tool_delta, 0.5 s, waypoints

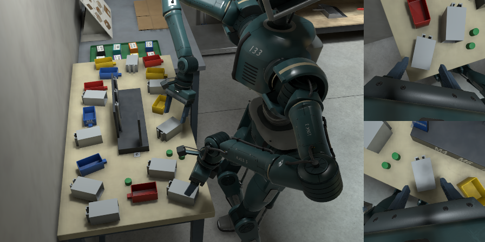R -26 916 1058, -24 94 -25, -72 0 69, 78. L 36 914 725, -32 94 11, 33 0 94, 78. Base. Camera 1875, 0 67 74, 100 0 0

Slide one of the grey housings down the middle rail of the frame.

R483501558500500500500 L500500500 B500500500
